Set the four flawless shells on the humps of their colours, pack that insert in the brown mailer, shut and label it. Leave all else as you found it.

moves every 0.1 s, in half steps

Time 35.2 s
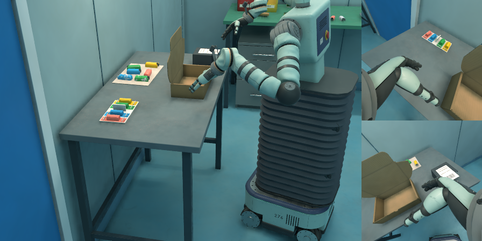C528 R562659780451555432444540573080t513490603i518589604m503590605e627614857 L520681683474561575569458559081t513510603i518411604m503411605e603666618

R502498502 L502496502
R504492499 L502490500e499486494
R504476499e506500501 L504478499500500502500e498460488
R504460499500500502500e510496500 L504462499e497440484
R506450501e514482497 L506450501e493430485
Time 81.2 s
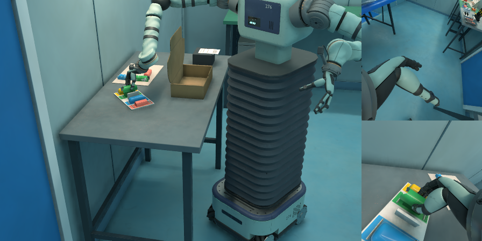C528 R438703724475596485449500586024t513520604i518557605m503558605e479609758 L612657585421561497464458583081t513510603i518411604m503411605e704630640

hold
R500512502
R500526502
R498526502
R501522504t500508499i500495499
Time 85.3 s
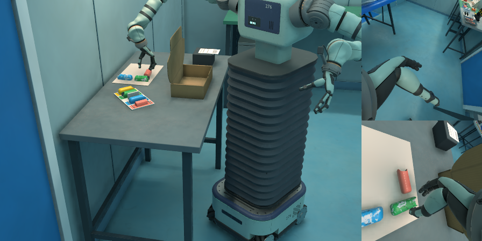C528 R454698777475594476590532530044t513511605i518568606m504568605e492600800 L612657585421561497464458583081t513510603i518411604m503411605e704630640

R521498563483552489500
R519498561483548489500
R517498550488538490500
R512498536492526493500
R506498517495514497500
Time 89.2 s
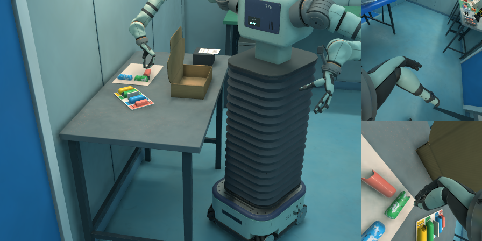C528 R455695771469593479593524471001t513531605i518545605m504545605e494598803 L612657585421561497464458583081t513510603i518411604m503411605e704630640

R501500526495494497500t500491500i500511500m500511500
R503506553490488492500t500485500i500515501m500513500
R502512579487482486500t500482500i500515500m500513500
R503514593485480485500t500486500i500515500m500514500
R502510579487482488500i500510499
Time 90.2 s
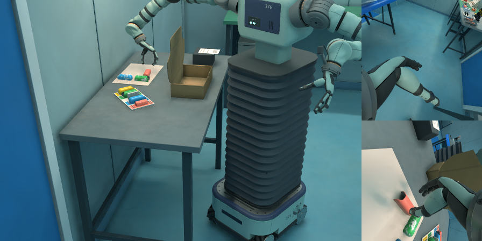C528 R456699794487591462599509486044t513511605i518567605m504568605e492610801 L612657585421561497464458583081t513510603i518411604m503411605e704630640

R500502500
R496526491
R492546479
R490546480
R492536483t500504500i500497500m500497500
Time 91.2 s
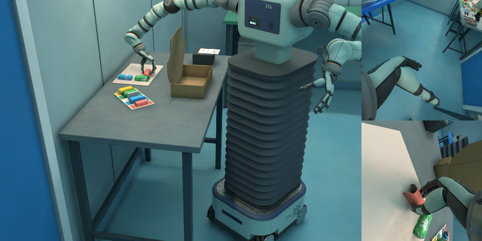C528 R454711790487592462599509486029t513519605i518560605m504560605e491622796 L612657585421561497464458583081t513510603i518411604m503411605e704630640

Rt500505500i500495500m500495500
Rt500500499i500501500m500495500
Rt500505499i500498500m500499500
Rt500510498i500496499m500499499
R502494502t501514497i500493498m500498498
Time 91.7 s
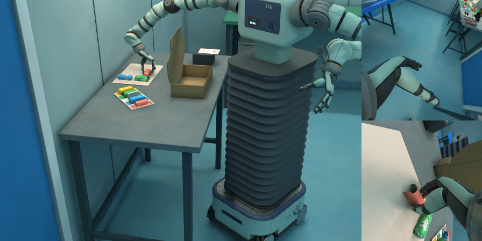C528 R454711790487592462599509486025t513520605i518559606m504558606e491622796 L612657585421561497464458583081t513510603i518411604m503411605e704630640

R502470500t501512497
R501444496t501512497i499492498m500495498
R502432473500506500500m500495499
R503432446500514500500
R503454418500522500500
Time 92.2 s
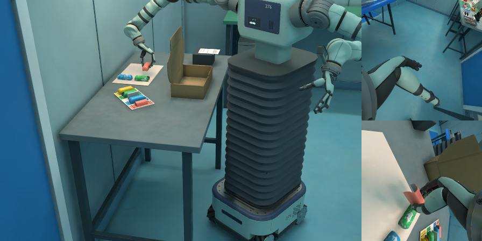C528 R454698784484592463598509481024t513522604i517559605m504558605e492607801 L612657585421561497464458583081t513510603i518411604m503411605e704630640

R503482397500528498500
R501496389498530498500
R501498389498530500500
R501498389498532500500
R503498389498532500500e485498477
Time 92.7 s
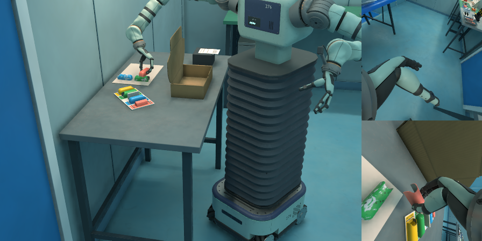C528 R454696754475592469589509454024t513522605i517558605m504558605e491604799 L612657585421561497464458583081t513510603i518411604m503411605e704630640

R503496389498530500500
R503496389500530500500
R503498389500532500500
R501498389498532500500
R501498389498530500500
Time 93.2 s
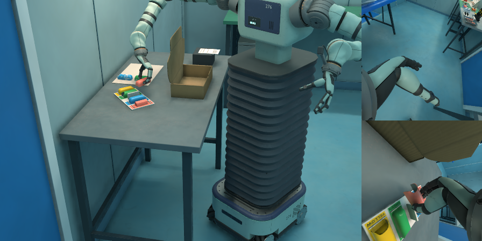C528 R454696723467592478571509430024t513522605i517558605m504558605e486605789 L612657585421561497464458583081t513510603i518411604m503411605e704630640

R501498389498530500500
R502504395498530500500
R502512405500526500500
R504526440500516500500
R503534477
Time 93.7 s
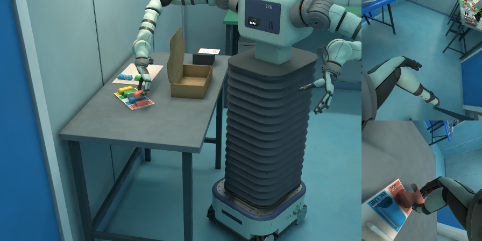C528 R455700697463592486553509415024t513522605i517558605m504558605e480608771 L612657585421561497464458583081t513510603i518411604m503411605e704630640

R502524498500502502500
hold
hold
hold
hold
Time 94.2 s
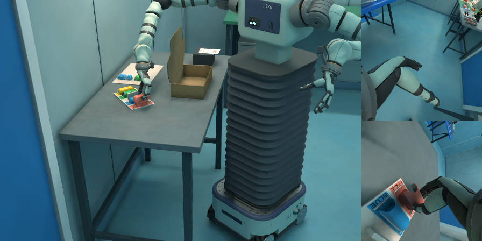C528 R455703697462592487552509415024t513522605i517558605m504558605e480610769 L612657585421561497464458583081t513510603i518411604m503411605e704630640

hold
R500498502
R498498502
hold
hold
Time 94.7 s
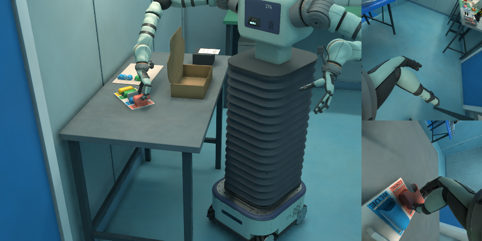C528 R454703697462592487552509415024t513522605i517558605m504558605e480611769 L612657585421561497464458583081t513510603i518411604m503411605e704630640

hold
R500512502
R500526502498502500500
R500528502
R502522502500500500500t500508498i500494499m500496499
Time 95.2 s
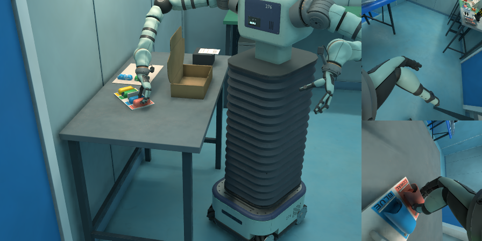C528 R454709697462592487551509415024t513522605i517558605m504558605e481615769 L612657585421561497464458583081t513510603i518411604m503411605e704630640

R502512502t500503500i500498500m500499500
Rt500499500i500501500m500501500
Rt500499500i500501500m500502500
Rt500499500i500502500m500502500
Rt500498500i500503500m500503500
Rt500497500i500504500m500503500
Rt500497500i500502500
Ri500499500
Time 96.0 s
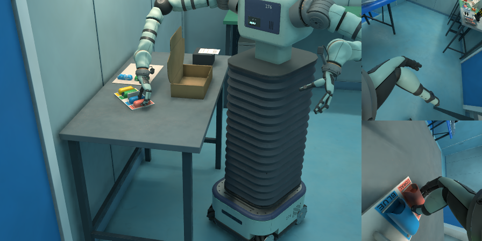C528 R454710697462592487551509415033t512517605i517563605m503562605e481617769 L612657585421561497464458583081t513510603i518411604m503411605e704630640

Ri500499500
R500492502t500505500i500497500m500497500
R500472502i500495500m500495500
R499452504t500502500i500497500m500497500
R495442526494500501500t500505499i500496499m500498499
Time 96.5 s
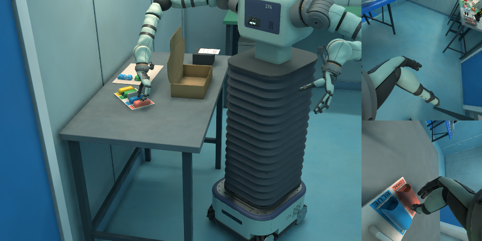C528 R454705697462592487551509415026t513520605i517559605m503559605e480612770 L612657585421561497464458583081t513510603i518411604m503411605e704630640

R488442552491500504500t500502500i500498500m500498500
R481468574487498505500t500504499i500498500m500498500
R477496587485498505500t501507498i500496499m500497499
R477504574487500507500t500499500i501500500m500499500
R484504550491500506500
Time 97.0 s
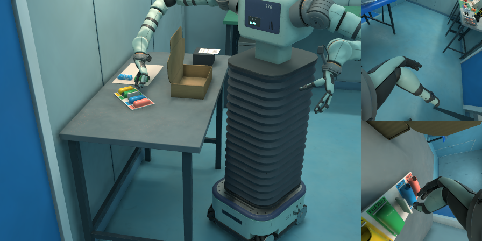C528 R448698716457587475552501414018t513525604i518555605m503556605e486612790 L612657585421561497464458583081t513510603i518411604m503411605e704630640

R493500526495500503500i500502501
hold
R502498500
hold
hold
hold
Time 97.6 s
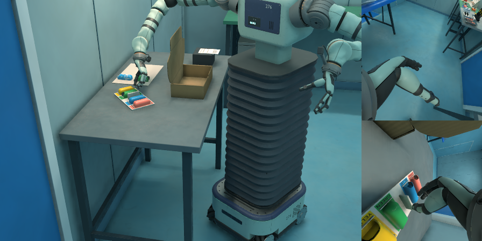C528 R448698718457586474552500414022t513522604i518557606m503556605e488613793 L612657585421561497464458583081t513510603i518411604m503411605e704630640

R490522492
R480544484
R481542486
R486530491
R493516495500500500500
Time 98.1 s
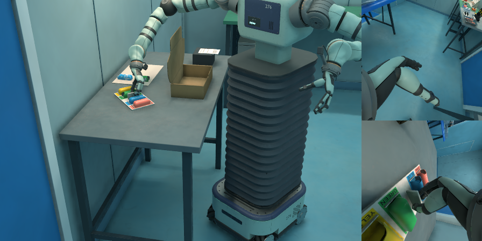C528 R443708715457587474552500414022t513522604i517557606m503556605e487622787 L612657585421561497464458583081t513510603i518411604m503411605e704630640

hold
hold
R502496502t500503500i500496500m500497500
Rt500505500i500494500m500495500
Rt500505500i500494500m500495500
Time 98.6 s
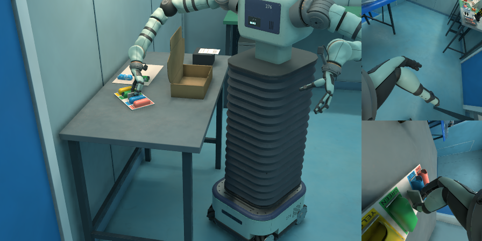C528 R443708715457587474552500414015t513525604i517552606m503553605e487623786 L612657585421561497464458583081t513510603i518411604m503411605e704630640

Rt500505500i500494500m500495500
Rt500504500i500494500m500495500
Rt500504500i500494500m500495500
Rt500504500i500493499m500495500
Rt500505500i500497499m500495500
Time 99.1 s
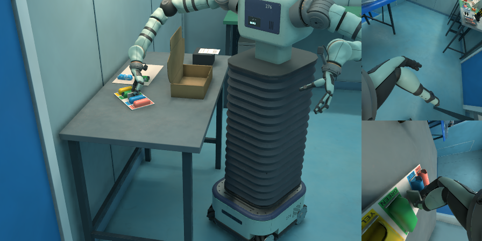C528 R443708715457587474552500414003t513530605i518545606m503546606e487623786 L612657585421561497464458583081t513510603i518411604m503411605e704630640

Rt500504498i500495498m500499499
Rt501512496i499491497m500498498
Rt502519491i499487494m500495496
Rt502520492i499486494m500494497
R502492502t502520491i499485493m501494497
R502472502i497486494
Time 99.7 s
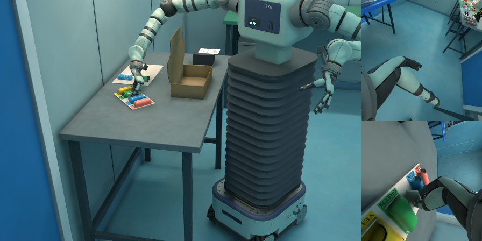C528 R443708715457587474552500414001t513531604i519544605m503545605e487623786 L612657585421561497464458583081t513510603i518411604m503411605e704630640

R500448498
R496428480
R491420457i503483493
R486436432
R483456412
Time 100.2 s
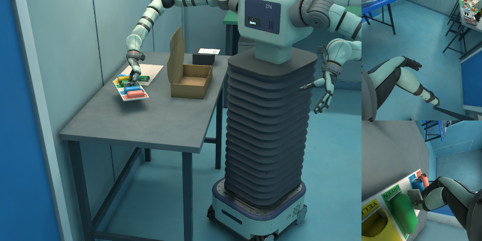C528 R441692706457587474552500414000t512532604i515545606m504545605e483612783 L612657585421561497464458583081t513510603i518411604m503411605e704630640

R484468403
R491472402
R515474405
R539476412
R562482428
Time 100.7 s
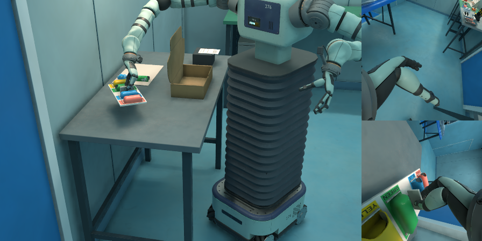C528 R443685679457587474552500414000t512532604i515545606m504545605e479609763 L612657585421561497464458583081t513510603i518411604m503411605e704630640

R580488442
R592492454
R598494461
R599496465
R599498465
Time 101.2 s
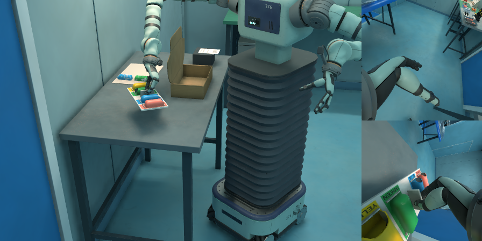C528 R468684665457586474552500414000t512532604i515545606m504545605e480595748 L612657585421561497464458583081t513510603i518411604m503411605e704630640

R597498465
R597496467
R597496467
R595496468
R597496467
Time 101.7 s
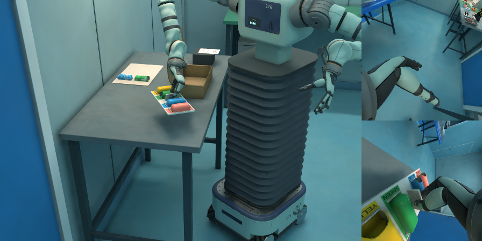C528 R492684656457586474552500414000t512532604i515545606m504545605e489584725 L612657585421561497464458583081t513510603i518411604m503411605e704630640

R597496467e539494434
R595496468e540502438
R588498469e546496439
R571496477
R548498486t502519492i501483492m499495498
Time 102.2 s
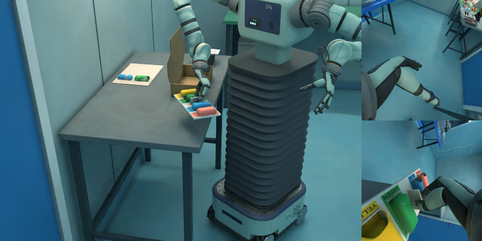C528 R518684647457586474552500414000t512532604i515545606m504545605e501582708 L612657585421561497464457583081t513510603i518411604m503411605e704630640

R523494493
R506496501
Ri498487494
hold
R500496502
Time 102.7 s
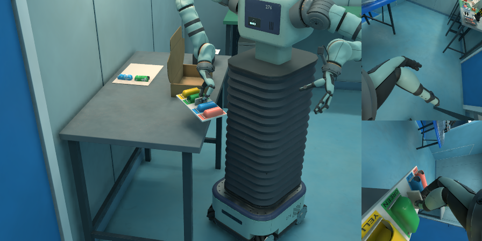C528 R522684646457587474552500414001t511532604i514544606m503545605e503583706 L612657585421561497464458583081t513510603i518411604m503411605e704630640

Ri502483492
B499500498
B498501491
Ri499486494m501495498 B496502481
B493503472
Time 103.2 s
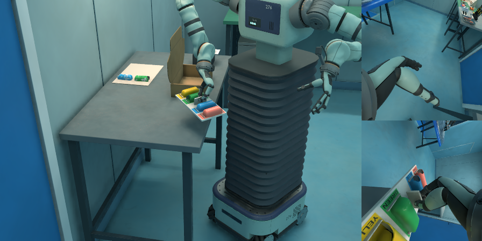C528 R521684648457587475549500413001t512531604i520543606m503546606e504583709 L609657585421561499466457584081t513510603i518411604m503411605e703630638

Ri497488495m501494497 B490503463
Ri495493497m501492496 B489504454
B487506447
Rt504519492i497488495 B485507440
B484507434
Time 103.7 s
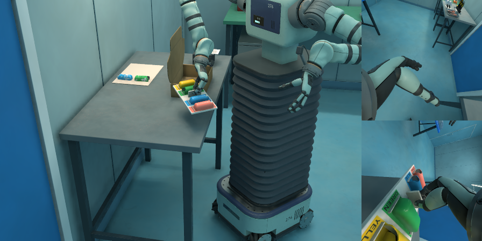C528 R515684667453587484532500405001t511532604i519544606m504547606e510582730 L590657589422561514483458589081t513510603i518411604m503411605e692630623

Ri498486494 B483507429
B482508425
B481508423
Rt504520492i494492496m500491495 B481508422
B481508422
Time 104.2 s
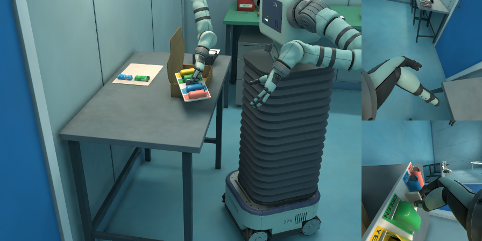C528 R514684698450587498504500400001t512531604i522542605m504547606e526583760 L563657601430561536509458590081t513510603i518411604m503411605e670630605

Rt505520492i494490495 B482508423
Ri496487494m501493496 B482508426
Ri497485493 B483508429
B484507434
B485506439
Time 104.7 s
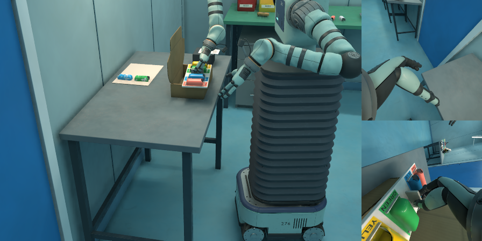C528 R521684727451587512475500403001t514531604i522543605m504546605e550583784 L540657621442561554534457584081t513510603i518411604m503411605e644630594

Ri494488495 B487505446
B489505454
Ri495486494 B490504463
B493503472
B496502481
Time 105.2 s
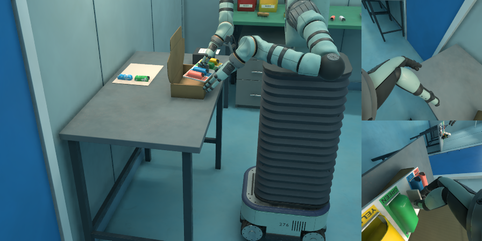C528 R528684742454587520460500408001t513532604i518545606m504545605e567583794 L531657634452561563547457578081t513510603i518411604m503411605e628630591

B498501490
hold
hold
hold
Ri498484492m500494497
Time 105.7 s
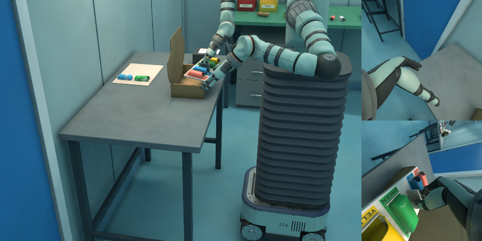C528 R529684745455587521458500409001t513532604i518545606m504545605e568583795 L529657636453561564549457576081t513510603i518411604m503411605e626630591

hold
hold
hold
R500496502 L498498502500502500500
R493496504500494500500 L479508508502508500500t500494501i500506501m500506500
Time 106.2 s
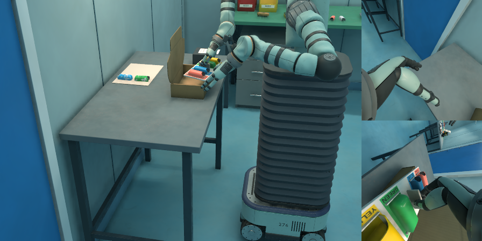C528 R529684745455587521458500409001t513532604i517545606m504545605e568583795 L529657636454561564549457576081t513510603i518411604m503411605e626630591

R481498508500488500500 L457520517504516499500t500489501i500511501m500512500
R468500511500480500500 L437528540502532500500t500488501i500512501m500512500
R460502513498476500500 L429528560498546502500t500488500i500511500m500512500
R458504513498476500500 L437518571491554506500t500497500i500502500m500501500e410516519
R462506512500476500500 L455506577486558509500t500487500i500508500m500504500
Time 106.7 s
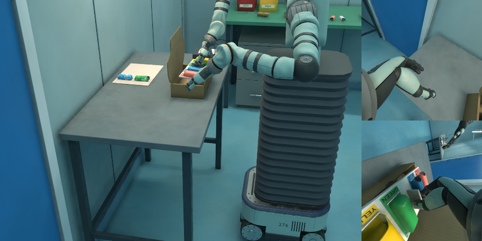C528 R519685747452587512476500403001t513532604i517545606m504545605e569588802 L513665648477562575572459556057t513495605i518426606m503425605e606632593

R473504510500480500500 L471498576483558514500t500497500i500503500m500504500
R485502507500488502500 L482494569479558517500t500492500i500504500m500504500
R495498503500494502500 L491492563477558517500t501482497i500511499m500508499
L496492560477556517500t500502500i500499500m500501500
L501492553477556517500i500497500
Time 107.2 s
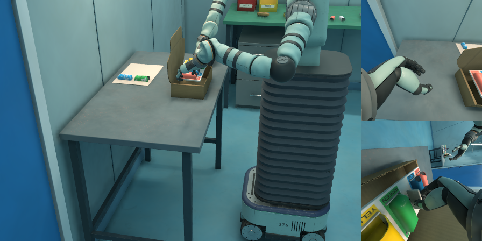C528 R515686748450587507486500401001t513532604i517545606m504545605e570594806 L508665665505574567595476519035t513481604i518435605m504432605e589634599

L504490548476556519500i500494500e458510525
L505490544477556519500
L506492540477556519500
R502496502 L507492535478554521500
L507494531478554521500
